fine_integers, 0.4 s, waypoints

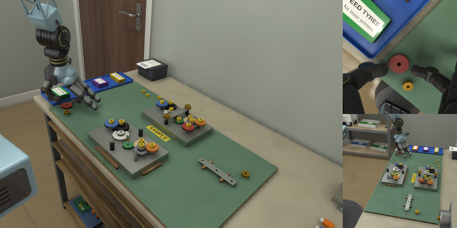R 578 400 35, 9 6 -99, 53 -85 0, 41, tips 0 -34 158, 30 119 162, 0 31 160, -30 125 157. Camera 47 -420 596, 72 44 -54, 57 -82 10
57819,39993,3493,-29856,-8508,-1636,4127,0,-3377,15778,3034,11860,16227,0,3081,16002,-3034,12462,15701

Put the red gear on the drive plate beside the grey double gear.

57848,39916,2565,-29853,-8495,-1650,4074,0,-3333,15873,3034,12428,15657,0,3062,15988,-3034,12522,15704
